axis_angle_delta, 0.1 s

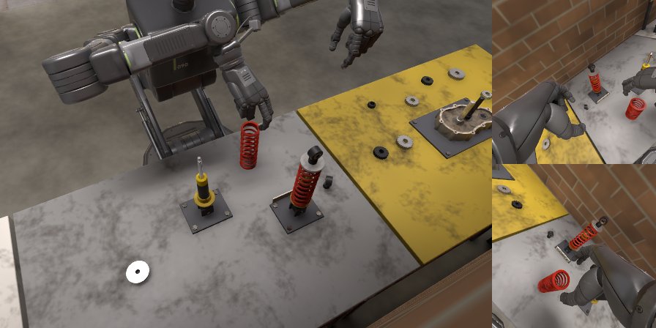R 477 2 207, 0 0 -100, 97 26 0, 72, tips 15 3 124, 24 90 125, 6 90 125, -10 40 66, -22 39 59. L 523 201 349, -7 -25 -97, -97 26 0, 33, tips 15 -14 125, 15 -79 125, 6 -44 74, -10 -40 66, -22 -39 59. Base. Camera 984 -326 831, -49 31 -81, 49 87 3

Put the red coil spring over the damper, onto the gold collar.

right position: 0.1 0.0 -0.4; gripper: 7.2; index: 0.0 0.0 0.0; middle: 0.0 0.0 0.0; ring: 0.0 0.0 0.1; little: 0.0 0.0 0.0
left position: 0.0 0.0 0.0; gripper: 3.3; thumb: 0.0 0.0 0.0; index: 0.0 0.0 0.0; middle: 0.0 0.0 0.0; ring: 0.0 0.0 0.0; little: 0.1 0.0 0.0
base: 0.0 0.0 0.0
